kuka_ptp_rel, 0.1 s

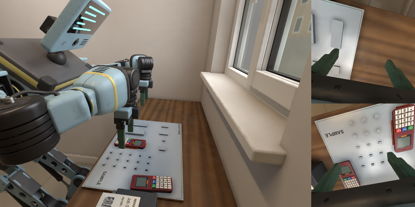R joints 134 37 -87 112 -80 96 -103, 468 -143 133, 0 0 -100, 2 100 0, 100. L joints 124 57 -75 117 97 -103 59, 463 270 129, 0 0 -100, 2 100 0, 100. Torso joints 282. Base. Camera 613 -682 460, -8 94 -34, 99 10 4

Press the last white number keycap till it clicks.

R: PTP_REL {A1 0.18, A2 0.44, A3 0.20, A4 -0.37, A5 0.18, A6 0.38, A7 -0.75}
R: GRIP(102.2)
L: PTP_REL {A1 0.07, A2 -0.01, A3 0.07, A4 0.04, A5 0.10, A6 -0.08, A7 0.07}
